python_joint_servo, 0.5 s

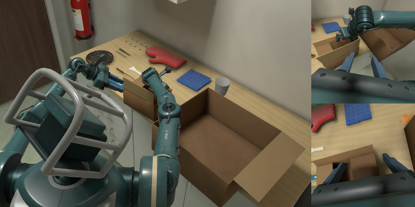R joints 88 10 -98 30 -113 62 69, 751 -241 120, 50 -28 -82, -62 -78 -11, 110. L joints 73 9 -44 58 -89 74 -48, 612 -53 253, 10 -83 -54, -99 -11 -2, 49. Torso joints 458. Camera -385 -214 1038, 75 0 -66, 2 -100 2
right.servo_j([1.536, 0.178, -1.718, 0.528, -1.972, 1.089, 1.209])
right.gripper.move(0.110)
left.servo_j([1.275, 0.150, -0.769, 1.014, -1.549, 1.291, -0.835])
left.gripper.move(0.049)
torso.move(0.458)

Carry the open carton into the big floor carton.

right.servo_j([1.508, 0.216, -1.755, 0.570, -1.998, 1.113, 1.205])
right.gripper.move(0.070)
